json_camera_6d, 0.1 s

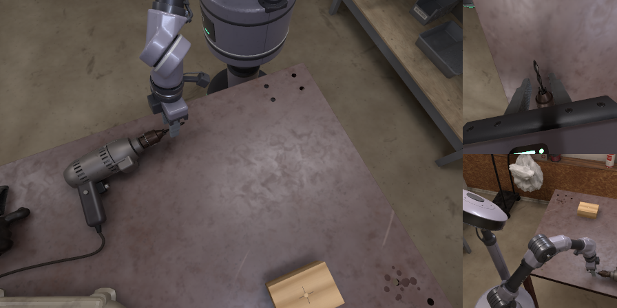R -166 -77 696, -17 43 89, 50 81 -30, 35. Camera 683, -1 -34 -94
{"arm": {"position": [-0.166, -0.077, 0.696], "rotation": [0.848, -0.392, 0.356, 0.501, 0.812, -0.299], "gripper": 0.035}}

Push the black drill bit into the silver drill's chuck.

{"arm": {"position": [-0.161, -0.086, 0.680], "rotation": [0.848, -0.391, 0.357, 0.501, 0.812, -0.300], "gripper": 0.035}}
